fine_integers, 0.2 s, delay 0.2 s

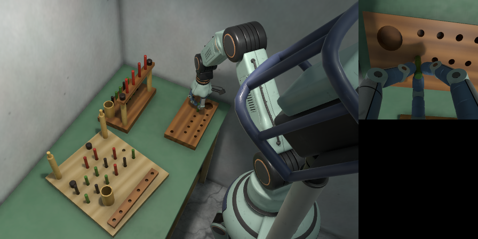R 359 -357 83, -1 -1 -100, 40 92 -1, 9, tips 0 -13 147, 11 6 147, -11 7 147. Camera 98 601 1207, 21 -58 -78, -90 -42 7
35905,-35699,8291,-6452,-30654,117,926,0,-1251,14655,1057,635,14687,-1125,660,14657

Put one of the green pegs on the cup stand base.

36656,-34348,11338,-6444,-30601,134,2928,0,-2267,14646,2003,1163,14685,-1963,1168,14645
